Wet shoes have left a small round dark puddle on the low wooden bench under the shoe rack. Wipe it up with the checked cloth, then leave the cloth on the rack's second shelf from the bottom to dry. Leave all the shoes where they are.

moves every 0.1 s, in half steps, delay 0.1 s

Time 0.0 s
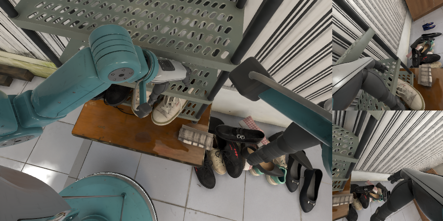C569 R547558263500600500585500552096t515488623i521606624m504606625e577506198 L508603305500600500415500448096t515512623i521394624m504394625e424586277

hold
L505506493500498500500
L510516481500494502500
L519532465500490502500e509506474
L528546451502484502500e508504482
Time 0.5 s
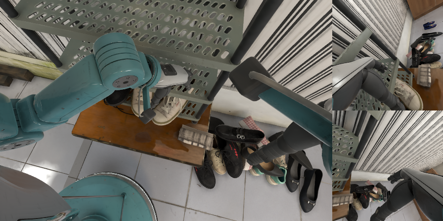C569 R547558264500600500585500552096t515488623i521606624m504606625e577506198 L510606301499600500417499444096t515512623i521394624m504394625e425587273

L536558441503480503500e515504493
L542566440503478503500e527506500
L545574443503474503500e540508506
L547580451503472503500e554510511
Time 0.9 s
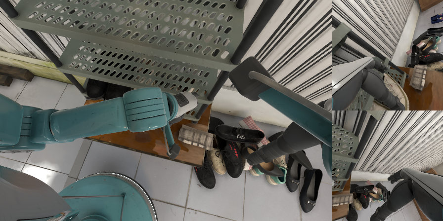C569 R547558264500600500585500552096t515488623i521606624m504606625e576505198 L518620289496600502427498431096t515512623i521394624m504394625e431588273

L551584460503470503500e566510512
L553586470505470503500e579508513
L555586480505468503500e588502507
L556586492503466505500e593498484
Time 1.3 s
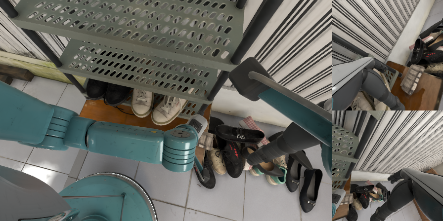C569 R547558264500600500585500552096t515488623i521606624m504606625e577506198 L529638282492600504445499417096t515512623i521394624m504394625e447589275

L555580500503466505500e593494467
L550570503503470503500e590488472
L540554506502476502500e578484491
L528538506500482502500e562482505
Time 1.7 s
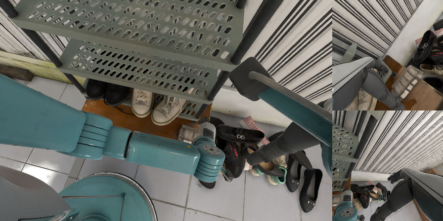C569 R547558264500600500585500552096t515488623i521606624m504606625e576506198 L539653283488599505465500406096t515512623i521394624m504394625e466587270

L515522505500490502500e539488508
L507508503500496500500
hold
hold
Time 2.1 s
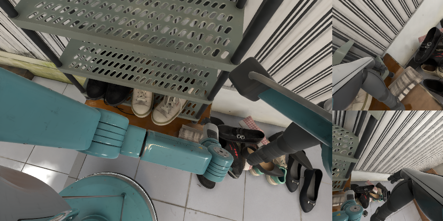C569 R547558264500600500585500552096t515488623i521606624m504606625e577506198 L542656283487599504469500405096t515512623i521394624m504394625e471585271

L498502500m500501500
L498516502t500496501i500505501m500505500e506498507
L497530505e513494513
L495544507i500505501m500505500e520490518
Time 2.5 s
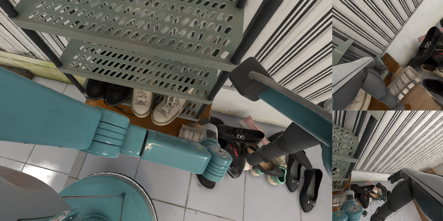C569 R547558264500600500585500552096t515488623i521606624m504606625e577506198 L541659284487599504469500405096t515509624i521399625m504398625e473585272

L493554508t500493500i500506500m500505500e528488514
L493560508t500494500m500505500e534486507
L495556507t500495500i500504500m500505500e538482498
L495546507t500495500i500504500m500505500e539482489
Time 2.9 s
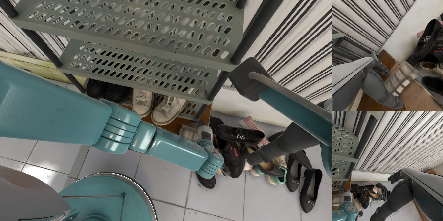C569 R547558264500600500585500552096t515488623i521606624m504606625e577506198 L540671285487599504469500405083t515502624i521405625m504403625e480582273

L497534507t500494500i500505500m500505500e533482484
L498520502t500494500m500505500e520490489
Lt500494500i500505500m500505500
Lt500494500i500505500m500505500
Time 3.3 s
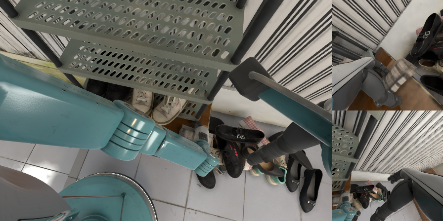C569 R547558264500600500585500552096t515488623i521606624m504606625e577506198 L539676286487599504469500405071t515496624i521410625m504409625e484579271

Lt500495500i500505500m500505500
Lt500495500i500505500m500505500
Lt500495500i500505500m500505500
Lt500495500i500505500m500505500
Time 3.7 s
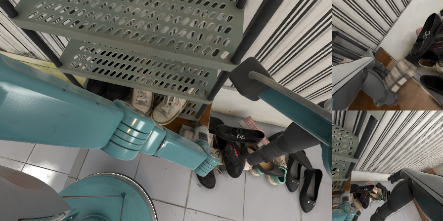C569 R547558264500600500585500552096t515488623i521606624m504606625e577506198 L539676286487599504469500405059t515490624i521417625m504416625e484579271

Lt500496500i500505500m500505500
Lt500496500i500505500m500505500
Lt500496500i500505500m500505500
Lt500496500i500505500m500505500
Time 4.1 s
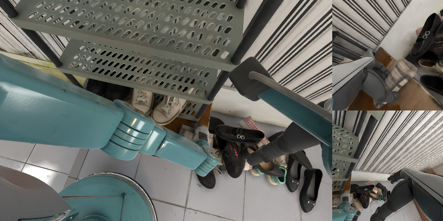C569 R547558264500600500585500552096t515488623i521606624m504606625e577506198 L539676286487599504469500405048t515485624i521422625m504422625e484579271

Lt500496500i500505500m500505500
Lt500496500i500505500m500505500
Lt500496500i500505500m500505500
L500500500t500496500i500505500m500505500
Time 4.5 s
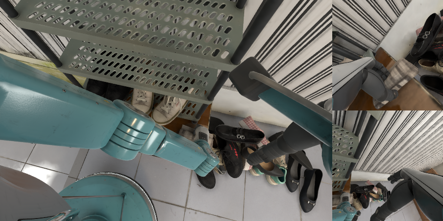C569 R547558264500600500585500552096t515488623i521606624m504606625e577506198 L539676286487599504469500405038t515481624i521428625m504428625e484579271

Lt500496500i500505500m500505500
Lt500496500i500505500m500505500
Lt500496500i500505500m500505500
Lt500496500i500505500m500505500
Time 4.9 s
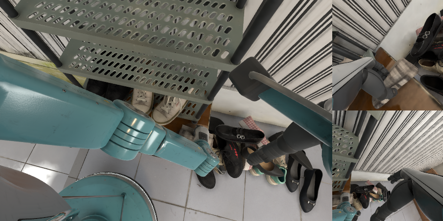C569 R547558264500600500585500552096t515488623i521606624m504606625e577506198 L539676286487599504469500405029t515477624i521434626m504433625e484579271

Lt500496500i500506500m500505500
Lt500495500i500506500m500505500
Lt500495500i500506500m500505500
Lt500495500i500506500m500505500
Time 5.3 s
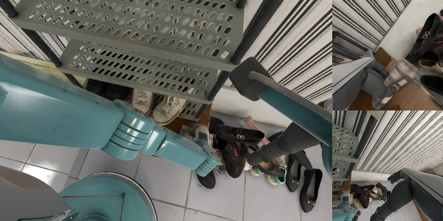C569 R547558264500600500585500552096t515488623i521606624m504606625e577506198 L539676286487599504469500405016t516471624i521441626m505440625e484579272

Lt500495500i500506500m500505500
Lt500495500i500507500m500505500
Lt500494500i500508499m500505500
Lt500494500i500509498m500506500
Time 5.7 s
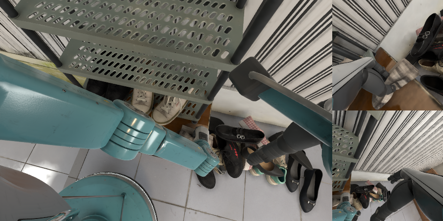C569 R547558264500600500585500552096t515488623i521606624m504606625e577506198 L540676286487599504469500405007t515468625i521446627m504445626e484579272

Lt500493500m500506500
Lt500497499i500504499m500506499
L500498500t500489497i499508497m500504498
L498484500t502476492i498516494m500508496
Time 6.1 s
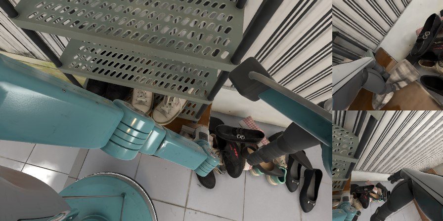C569 R547558263500600500585500552096t515488623i521606624m504606625e577506198 L540675286487599504469500405004t515468626i522449626m504449627e484579272

L495468495502500500500t503465486i497522490m501511494e470512539
L478460482507500494500t504462483i496522488m501512493e455516538
L462462465512498491500i495522489e446520524
L459470464512498491500
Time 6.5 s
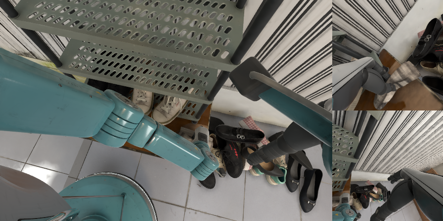C569 R547558263500600500585500552096t515488623i521606624m504606625e576505198 L536668283491599509470506405002t516466625i522450626m508450626e475583279

L467482472511498494500
L482492483i496523488
L493498495502500498500
hold
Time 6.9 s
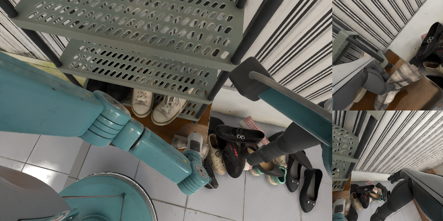C569 R547558264500600500585500552096t515488623i521606624m504606625e577506198 L531665279494599513471511405002t516466625i522450626m508450626e470585279

L500500500500500500500
hold
hold
hold
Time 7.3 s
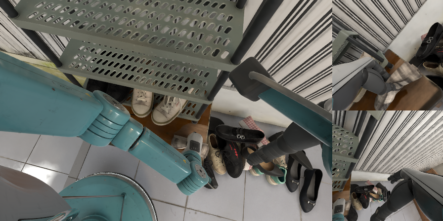C569 R547558264500600500585500552096t515488623i521606624m504606625e577506198 L531665279494599513471511405002t516466625i522450626m508450626e470585279

hold
L478504503502498498500
L454506504505498495500
L424510507506496490500
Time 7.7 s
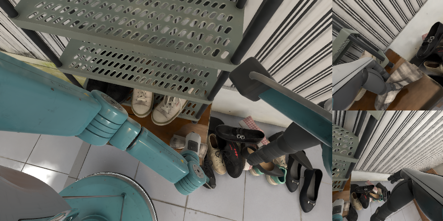C569 R547558264500600500585500552096t515488623i521606624m504606625e577506198 L527666279496599515472513405002t516466625i522450626m508449626e466586280

L406514508508494488500
L394518511510494488500e421508521
L398520512510496488500e430502517
L419528514507496492500
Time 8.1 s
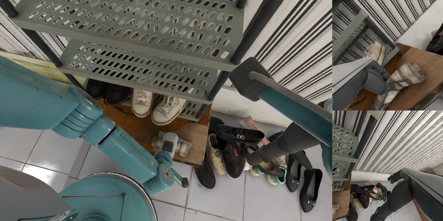C569 R547558264500600500585500552096t515488623i521606624m504606625e577506198 L506669282504598521477521405002t516466625i522450626m508449626e450588284

L440536515
L451534519
L455524520
L455512518
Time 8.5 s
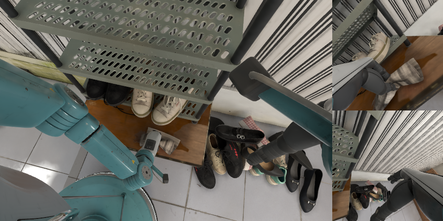C569 R547558263500600500585500552096t515488623i521606624m504606625e576506198 L495675285505597522478523405002t516466625i522450626m508449626e444587285

L450506517
L449506519
L450506517
L450504517e472490521
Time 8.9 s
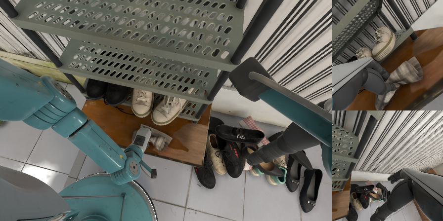C569 R547558263500600500585500552096t515488623i521606624m504606625e577506198 L485675289505597522478523405002t516466625i522450626m509449626e436586289

L448504515e474490520
L448504515
L447504512
L451504502
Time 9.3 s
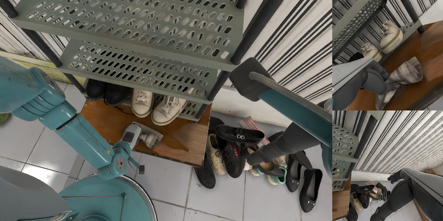C569 R547558263500600500585500552096t515488623i521606624m504606625e577506198 L475675292505597522478523405002t516466625i522450626m509449626e430584293

L458504493
L471504478
L486504464
L516504462
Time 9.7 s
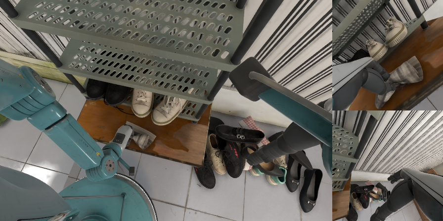C569 R547558263500600500585500552096t515488623i521606624m504606625e577506198 L469675288505597522478523405002t516466625i522450626m509449626e427583291

L546504467
L566504473e546516478
L573504478e553516480
L578502481
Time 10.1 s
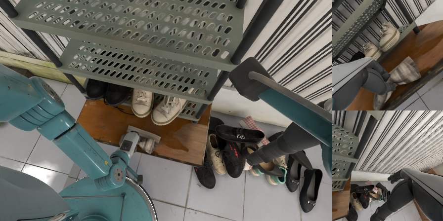C569 R547558263500600500585500552096t515488623i521606624m504606625e577506198 L480676283505597522478523405002t516466625i522450626m508449626e435586286

L576502483
L568504491
L552504503
L520502516
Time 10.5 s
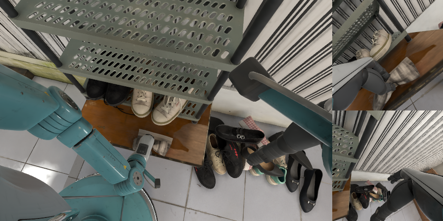C569 R547558263500600500585500552096t515488623i521606624m504606625e577506198 L492676281504597522478523405002t516466625i522450626m508449626e442588283

L485504524
L455504526
L435504522
L424504519e457486526
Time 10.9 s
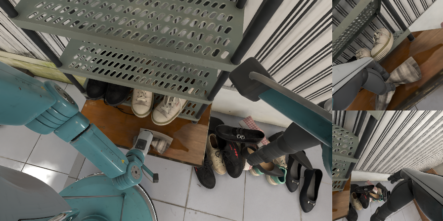C569 R547558263500600500585500552096t515488623i521606624m504606625e577506198 L486676286505597522478523405002t516466625i522450626m508449626e437587287

L422504517
L422504517
L421504515
L422502517
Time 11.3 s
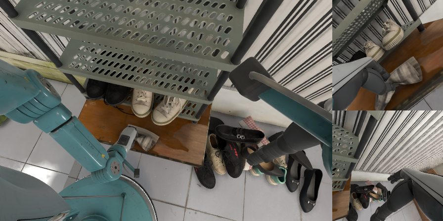C569 R547558263500600500585500552096t515488623i521606624m504606625e577506198 L470676289505597522478523405002t516466625i522450626m509449626e427583291

L422494519502500500500
L432470519508500498500
L447442518514500497500e461472529
L463422518518500496500e466470534
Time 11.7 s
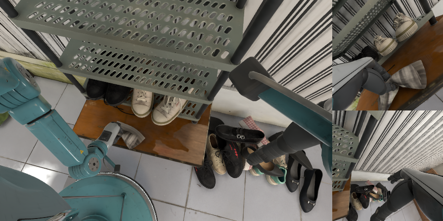C569 R547558264500600500585500552096t515488623i521606624m504606625e577506198 L456669293506596527478527406002t516466625i522450626m509449626e418578296

L475416518518500496500
L485428514516500497500
L488446509514500497500e470482503
L493470506e478490495
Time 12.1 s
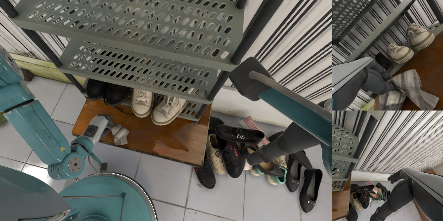C569 R547558264500600500585500552096t515488623i521606624m504606625e577506198 L452654296509593537479538410002t516466625i522450626m509449626e411572301

hold
hold
hold
hold
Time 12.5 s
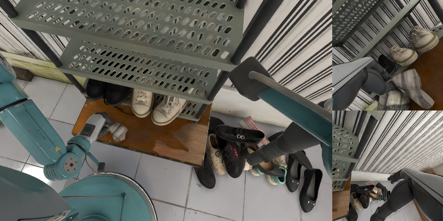C569 R547558264500600500585500552096t515488623i521606624m504606625e577506198 L451653296509592538479539410002t516466625i522450626m509449626e410572300

hold
hold
hold
R500494500 L502496500e492496493
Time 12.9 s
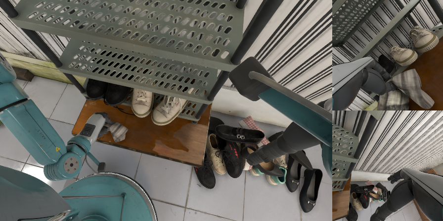C569 R547558264500600500585500552096t515488623i521606624m504606625e577506198 L451653296509592538479539410002t516466625i522450626m509449626e410572300

R500484498e495480495 L502486502e479484480
R498470498e490464490 L502472502502500500500e469472472
R498460498502500498500e485452489 L500460500e466462468
R500452500e485448487 L500452500e465454471
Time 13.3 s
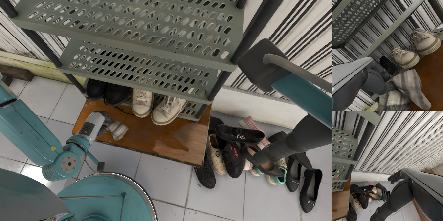C569 R547552263501600500585499552096t515488623i521606624m504606625e575499196 L452647297509592539479540411002t516466625i522450626m509449626e405567296

R500446500e484444485 L500446500500500498500e466452475
R500450498e484448485 L500452500e473456477
R500458500e485454487 L500458500e479460478
R500458500e485454487 L500458500e481460478
